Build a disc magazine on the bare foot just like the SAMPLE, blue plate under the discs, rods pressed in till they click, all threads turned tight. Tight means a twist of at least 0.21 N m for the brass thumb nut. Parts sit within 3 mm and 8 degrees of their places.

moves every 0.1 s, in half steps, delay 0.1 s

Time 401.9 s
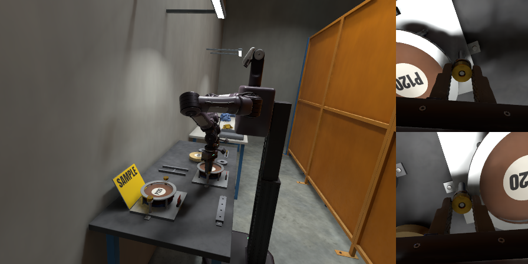C514 R533628573500600500452500412027e527531641 L523628524500600500432500426027e492520469

R504500499500608500500e495488495 L502500502502606500500
R503500497500606500500 L502500502502606500500e501500496
R503500497500606500500e502508502 L502500502500608500500e502506498
R502500498500608500500e498498498 L502500502500608500500
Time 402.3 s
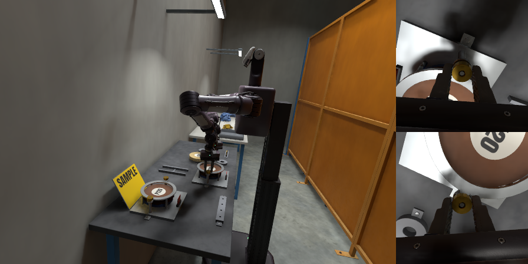C514 R533628573500600500403500476027e527532641 L523628524500600500400500500027e492519469

R502500498500608500500 L502500502500608500500e498498500
R502500498500608500500e501504504 L502500502500608500500e502504498
R502500500500608500500e497498497 L502500502500608500500
R502500500500600500510 L502500502500600498510
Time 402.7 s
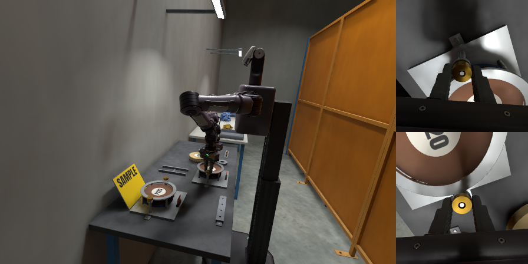C514 R534628573500600500417500556027e527532641 L523628524500600500433500574027e492519469

R502500500500562502500e501504504 L502500502500562498500
R502500500500522502500 L502500500500520500500
hold
hold
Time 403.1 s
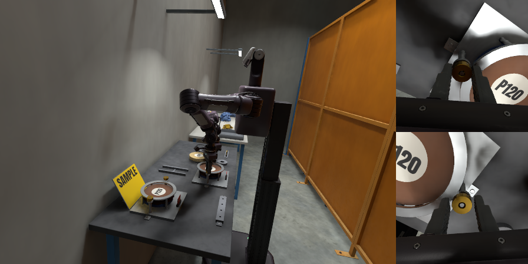C514 R534628573499600500453499588037e527533640 L523628524500600500476500597027e492517471

hold
hold
L504498501
hold
hold
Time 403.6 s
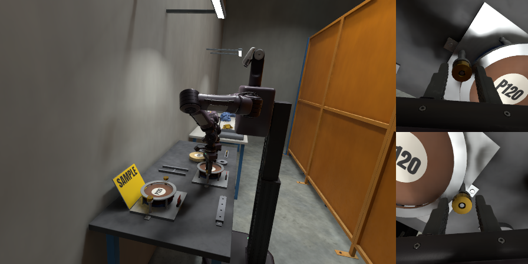C514 R534628573500600501453499588037e527533640 L523628524500600500475500597037e492517471

hold
R502500500500454500500 L502500500500454500500
R502500500500406500500e493480497 L502500500500408500500
R502498498500392500500 L502498498500394500500
R502498498500394500500 L500498500500392502500
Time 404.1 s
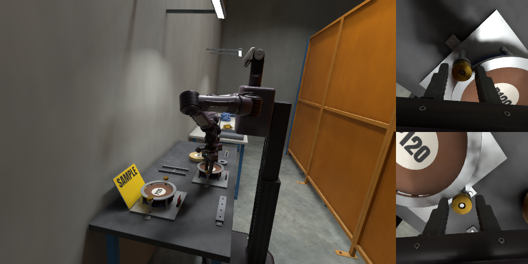C514 R534628573500600500425500567037e526531640 L523628524501600500443501582037e492520469

R502498500500394500500e492476493 L502500500500392502500
R502498502500392500500 L502500500500392500500
R502500502500392500500e492472490 L502500502500392500500e504516489
R502500500500392500500 L502498502500394500500
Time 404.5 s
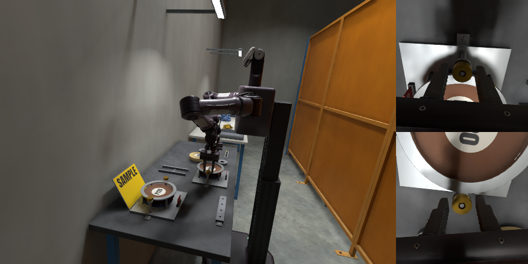C514 R533628573500600500400500490037e525526638 L523628524500600500401500514037e493525465

R502498500500392500500 L502498500500394500500
R502498500500392500500e491474488 L502500500500392500500
R502500500500392500500 L502500502500392500500
R502500500500392500500 L502498500498392500500e503514495
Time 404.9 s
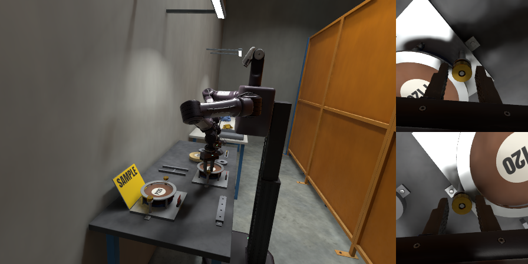C514 R534628573500600500441500420037e522520635 L523628524501600501423501436037e495529462

R502498500500392500500e492472483 L502498500498392502500
R502498502500392500500 L502500502500392502500
R502500502500394500500e494472483 L504500501500392500500
R504500499500394500500 L502500500500392500500e505514495
